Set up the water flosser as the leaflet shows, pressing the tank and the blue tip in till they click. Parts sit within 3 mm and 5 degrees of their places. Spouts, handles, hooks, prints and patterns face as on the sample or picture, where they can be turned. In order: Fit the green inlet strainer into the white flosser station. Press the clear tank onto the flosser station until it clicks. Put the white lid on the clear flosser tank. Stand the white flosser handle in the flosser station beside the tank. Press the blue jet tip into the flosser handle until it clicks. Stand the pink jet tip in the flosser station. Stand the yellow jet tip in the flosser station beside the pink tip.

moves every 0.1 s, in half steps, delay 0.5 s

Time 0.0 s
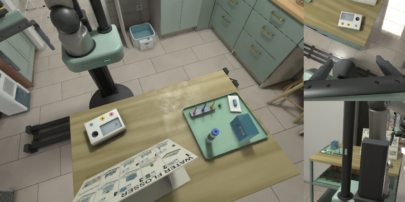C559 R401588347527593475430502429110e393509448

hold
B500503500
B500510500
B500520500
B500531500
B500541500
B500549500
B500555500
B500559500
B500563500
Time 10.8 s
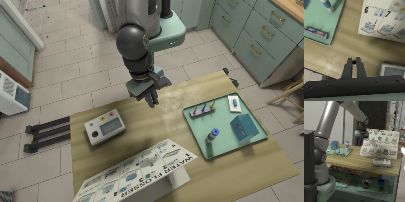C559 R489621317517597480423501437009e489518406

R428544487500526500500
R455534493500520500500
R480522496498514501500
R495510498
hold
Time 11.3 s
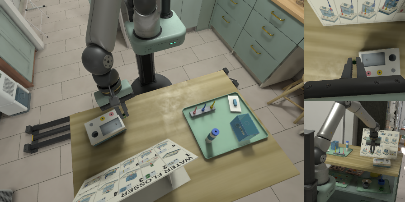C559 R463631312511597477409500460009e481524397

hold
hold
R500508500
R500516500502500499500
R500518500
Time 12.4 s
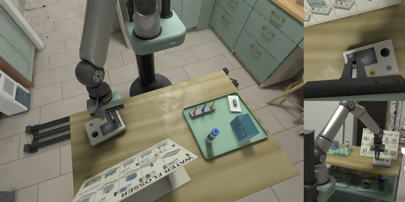C559 R456640310508597476405500470009e479528391

R500502500500500500511
hold
hold
hold
R502492499500498500500
R504476498501496502500
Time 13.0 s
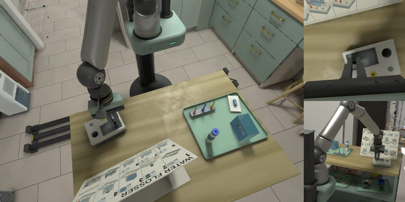C559 R456641310508597476405500470018e479529391

R520460500501486502500
R546450498504474503500
R571450496504468503500
R591458492504466503500
R599466494504466503500
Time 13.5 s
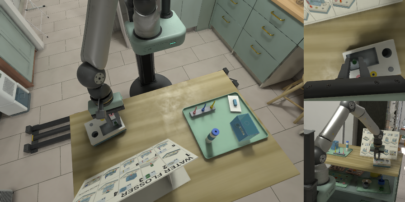C559 R456640310508597476405500469020e480528392

R603472494504466503500
R605474493503468501540
R605480493503468501540
R605484493503468501540
R606486495502470499538
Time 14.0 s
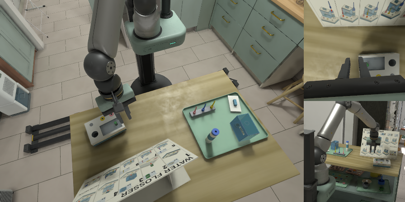C559 R474628309511598481416499445020e487524396

R608488494502468499500
R607490492502468499500e523514487
R607492492501470497500
R605492493501470497500
R609496493501468497500
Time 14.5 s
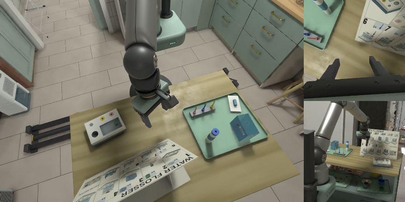C559 R503622308515598487437499422094e496525396

R607500492499468498500
R608502494499468498500
R608506494500468496500
R608510494500466496500
R603516494498466496500
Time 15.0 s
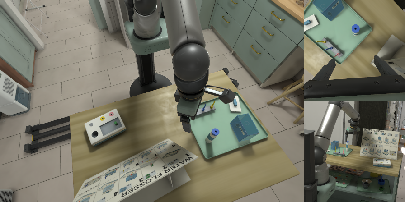C559 R532619306519598494463501407098e504530391

R592522494497466495500
R574530494499468494500
R551530496499474494500
R526526499498482496500
R509516500
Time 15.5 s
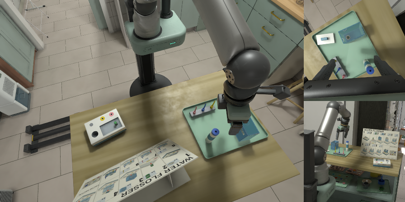C559 R565621304522597501497501400098e515542384

R502508499499498498500
hold
R500500500500500500500
R500500500
hold
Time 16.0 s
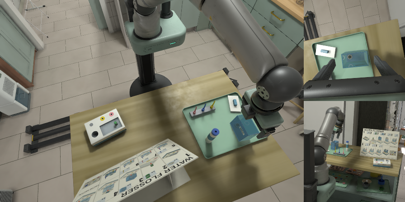C559 R576628303525597505518500402098e520552378

R500508500
R502524499
R502542499
R500552500
R500548500
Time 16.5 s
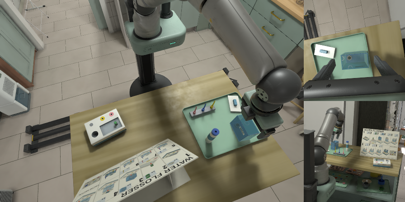C559 R577629303525597505519500402098e520552378

R498534501
R498520501
hold
hold
R502498499500500500471
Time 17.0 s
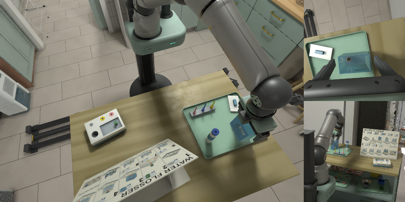C559 R577638303525597505518500402098e521555376

hold
R500500500
hold
hold
hold
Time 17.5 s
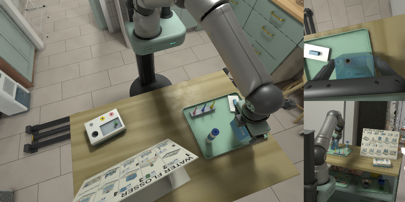C559 R577642303526597505518500402086e521556376

R500482500500500500490
R496460500500504500500
R485432501500510500500
R472414502500514500500
R453408502500520500500
R434418505500524500500
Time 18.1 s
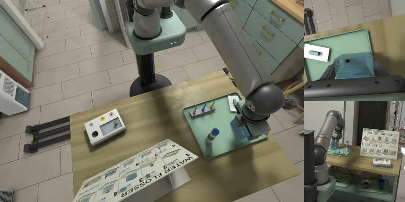C559 R577641303525597505518500402076e521556376

R418432505500526500500
R408446506501526502500e449444533
R401460506503526501500e449452533
R397472506502526499500
R393482508500528500500
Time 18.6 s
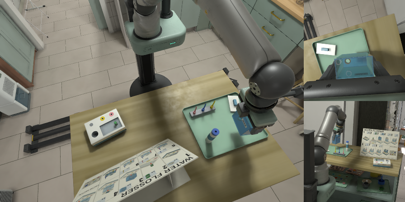C559 R569621304526597501505500400076e515541384

R391486507500528500500
R392492506500526500500
R390500505501526502500
R391504507501526502500
R391506507500526500500
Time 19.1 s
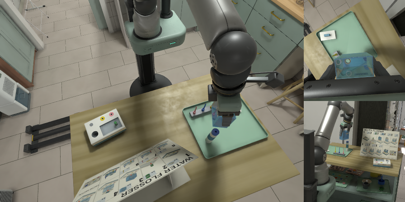C559 R542609305526596495480500402076e502528393

R391510507500526500500
R392514506500526500500
R392518506501526502500
R392520506501526502500
R392524506500526500500
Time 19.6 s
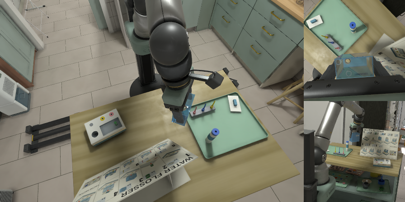C559 R512608307523597489456500410076e492522400

R393526508500528500500
R395530507500528500500
R399534506500528500500
R407538504501530502500e467512487
R423538505499530503500e472512487
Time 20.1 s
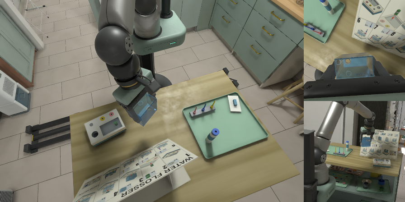C559 R482613309520597483435500424076e484521401

R451532503498522501500e486510489
R478522501500514500500
R492510502
hold
hold
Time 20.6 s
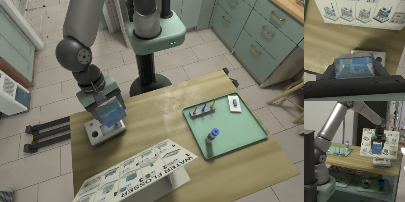C559 R455622310514597479416500445076e476524397

hold
R505504491
R509510482
R510520484500502500500
R507522488
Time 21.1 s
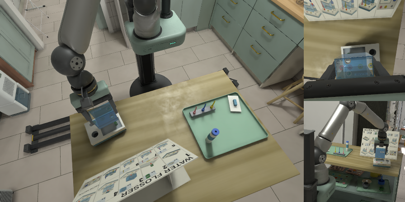C559 R450626311512597477412500453076e476525396

R504518494
R501514497
R500514500
R500518500
R500518500
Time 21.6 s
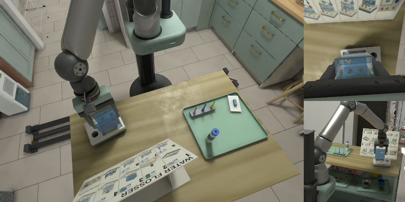C559 R452630308512597477411500454076e476528393

R501514502
R500510500
hold
hold
R500514500500500500500
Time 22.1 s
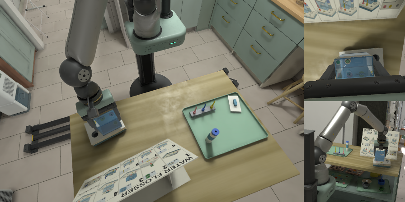C559 R452634307512597477412500453076e475529391

R502524499
R501534497
R501544497
R501546497
hold
R501532497
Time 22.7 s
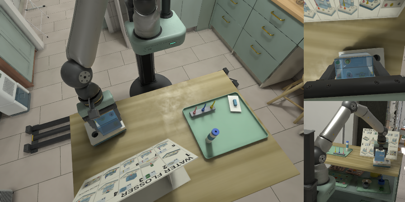C559 R452635307512596477412500453076e475530390

R498504496
hold
hold
R498504496
hold
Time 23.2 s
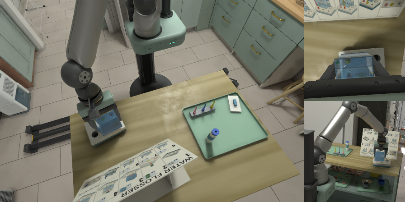C559 R452635307512597477412500453076e475530390

hold
R498502496
R498498496
hold
hold
R498502496
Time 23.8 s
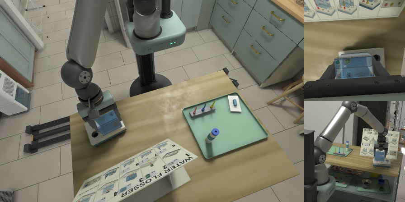C559 R452635307512597477411500454076e475530390

R498506496500500500513
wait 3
R500496500
R500482500
R502462499500498500500
R507442501500494500500
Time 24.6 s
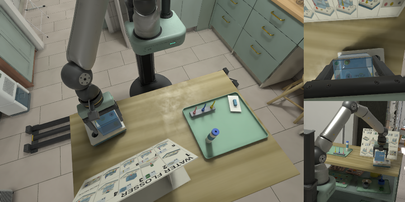C559 R452636307512597477411500454089e475530390

R520432504500490500500
R553444510502482499500
R587468517502476499500
R604486520502474499500
R607492521500476500460
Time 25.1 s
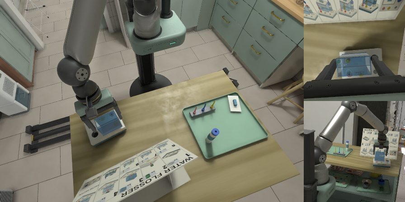C559 R452628307513597477412500452089e476528393

R607498521500478500460
R608502522502478499464
R605504521501478497500
R607506521501480497500
R607506521501480497500
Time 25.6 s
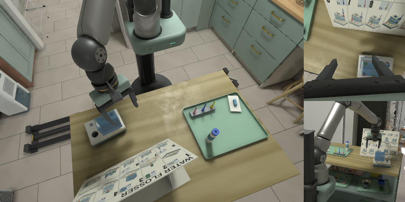C559 R475619311517597481424501435079e484521401

R607508521499480498500
R605510521499480498500
R605512521499480498500e522502499
R604514520499480498500
R604514520499480498500
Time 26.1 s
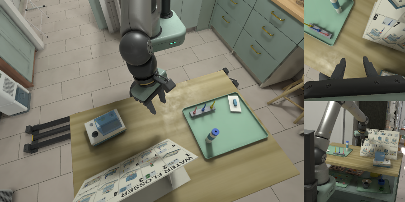C559 R504620317522597486439502421043e492519404

R607516521499480498500
R604520520498480496500
R602522520498480496500
R602524520498480496500
R604528520498478496500
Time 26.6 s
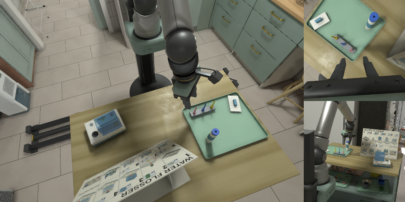C559 R536624324526596490457502410043e500520404

R600532520497478495500
R590538517497478495500
R574542516498480496500
R548538508498484496500
R522528505496488497500
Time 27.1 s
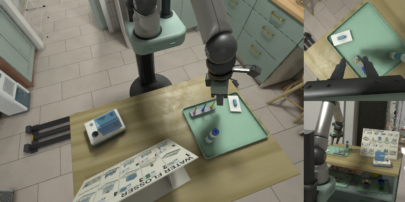C559 R562630329530595494473502404043e510525400

R505516502
hold
hold
hold
R500514500
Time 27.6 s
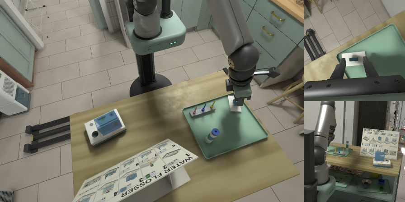C559 R579640332534594497490500400043e517532394

R501530502
R501532502502500499500
R501524502
R500512500
hold
hold
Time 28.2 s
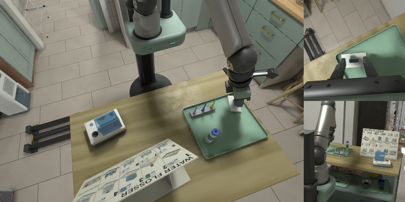C559 R579643332534594497491500400043e518533393

R500500500500500500481
hold
hold
R500500500500500500496
hold
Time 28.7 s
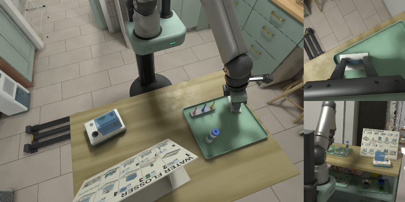C559 R579647333534594497491501400043e518535391

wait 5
R502500499
hold
hold
hold
R500484500500502500500
R496462500500506500500
R479436499500510500500e476464529
R460420495500514500500
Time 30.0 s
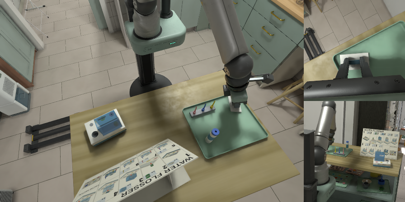C559 R579647333534594497491501400027e518535391

R438420489500518500500
R423432487500520500500
R412444486500520500500
R406452484500520500500
R404460483500518500500
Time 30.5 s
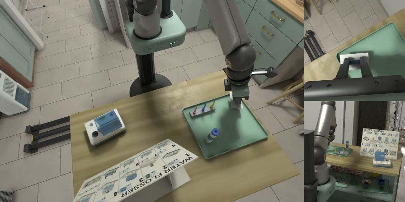C559 R575634332534594495483500401027e514528397

R399468483501518502500
R397472482501520502500
R397476482500520500500
R395482483500520500500
R394484481500520500500
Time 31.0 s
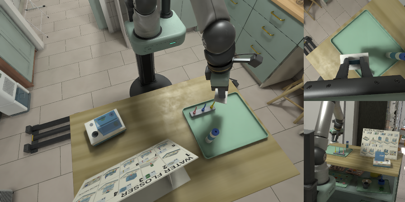C559 R551619328533594488465500406027e502519407

R395488483500518500500
R395490483500518500500
R395492483501520502500
R394494481501520502500
R394498481500520500500
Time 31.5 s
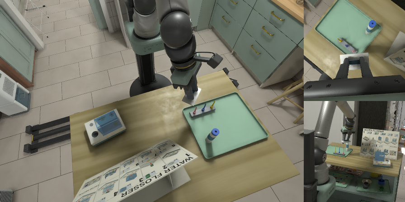C559 R522613323530594482448500414027e494515412

R394500481500520500500
R392502482500520500500
R393504484500520500500
R395508483498522501500e466514480
R395512483499524503500e465516477
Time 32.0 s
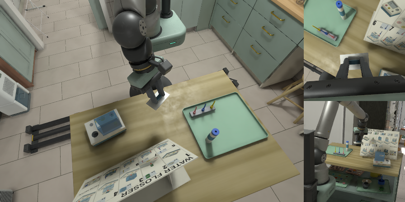C559 R493611318526594477433501426027e487515411

R402518484500524500500
R415522484500522500500
R445522491500518500500
R473516495498512501500
R491510500
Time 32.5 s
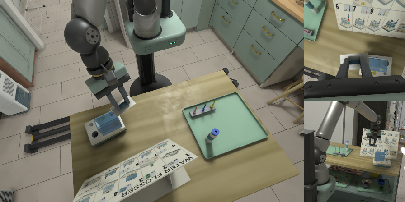C559 R463613313520594473419500441027e479518406

R498504501501502502500
R500500500
hold
R499500498
R507508490499500498500
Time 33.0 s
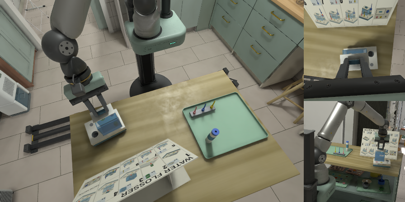C559 R450618311517594469412500453027e475521402

R509516482499498498500
R508522485
R506522493
R502520499
R499516498
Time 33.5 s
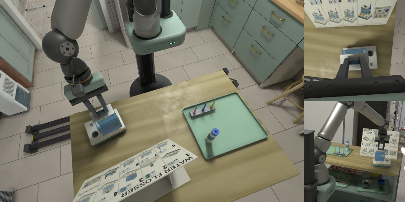C559 R451618310516594470412500453027e475522401

hold
R500502500
hold
hold
R500502500500500500510
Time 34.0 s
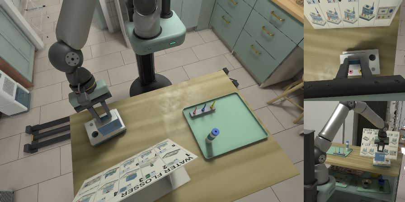C559 R452624308517594470412501452027e474524397

hold
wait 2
R503490501
R506474499
R529466495498502501500
R566468489497504499500
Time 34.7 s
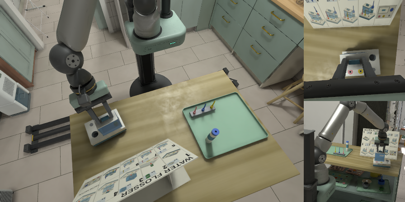C559 R452624308517594470412501452037e474524397

R593474485497504499500
R601482484497504499500
R603490485497504499503
R605494484497504499500
R605498484499504498500
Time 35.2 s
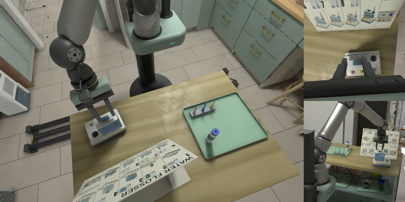C559 R459618307517593468411500454037e478522400

R604502482497506499500
R605504484497506499500
R605504484497504499500
R602506483497504499500
R603508485496504497500
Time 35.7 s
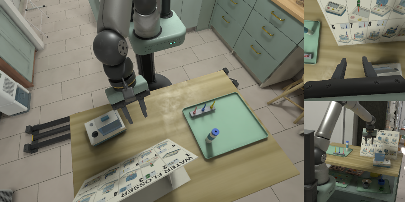C559 R487615302516593466410500457040e490520402

R605510484496504497500
R604510482497506499500
R599514485497504499500
R591516486497504499500
R572516488497504499500
